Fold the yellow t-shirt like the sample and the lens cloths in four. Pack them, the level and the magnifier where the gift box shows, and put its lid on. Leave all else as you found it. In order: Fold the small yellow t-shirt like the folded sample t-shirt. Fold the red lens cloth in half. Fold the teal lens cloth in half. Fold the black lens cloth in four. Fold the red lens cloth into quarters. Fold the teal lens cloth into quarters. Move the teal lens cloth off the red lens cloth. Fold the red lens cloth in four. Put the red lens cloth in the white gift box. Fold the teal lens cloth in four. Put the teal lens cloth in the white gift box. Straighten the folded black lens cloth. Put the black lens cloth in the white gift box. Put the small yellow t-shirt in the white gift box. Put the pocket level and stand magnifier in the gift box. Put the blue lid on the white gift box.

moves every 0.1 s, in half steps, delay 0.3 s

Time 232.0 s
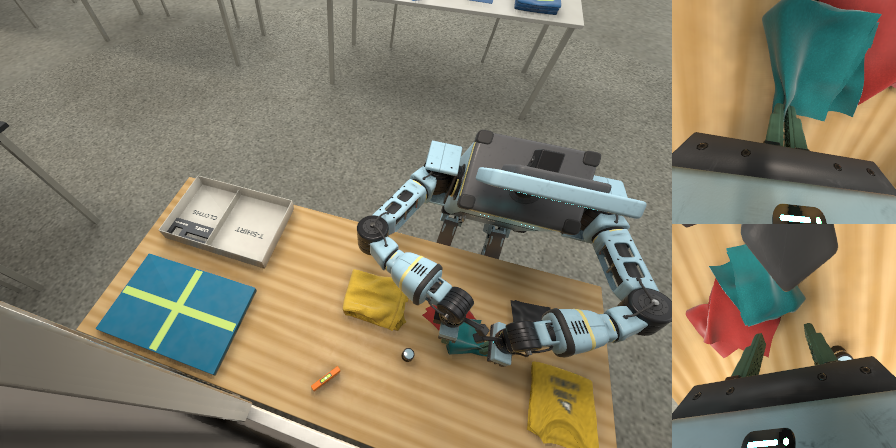C557 R582766322513599495468499405055e524721383 L612780309487599505531500595004e695715321

L518502465
L516502465499498498500e500496500
L512502473
L508502481
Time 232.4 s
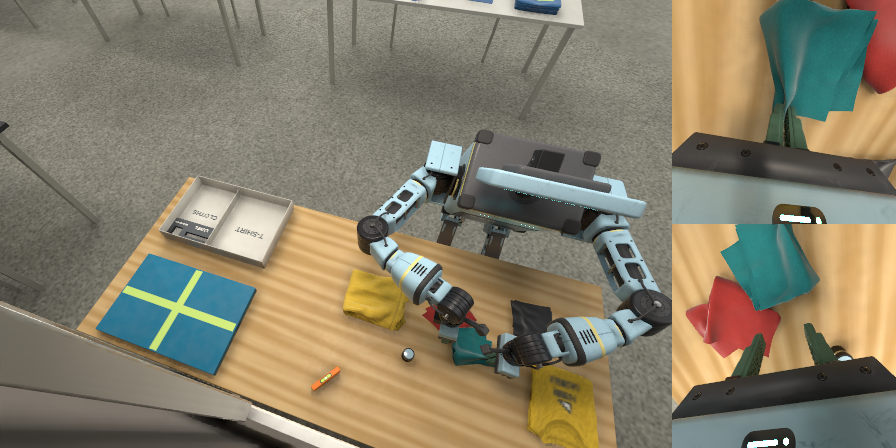C557 R582766322513599495468499405055e524721383 L616780301486599505532500595004e697716321

L505502490
hold
hold
L500506500500502500500
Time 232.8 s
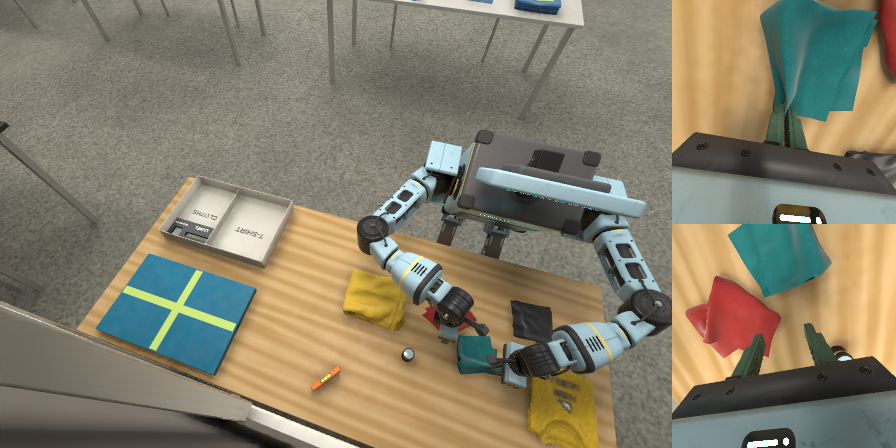C557 R581766322513599495468499405055e524721383 L618780296487599504531500595004e697716321

L500512500
L500512500
L500512500
hold
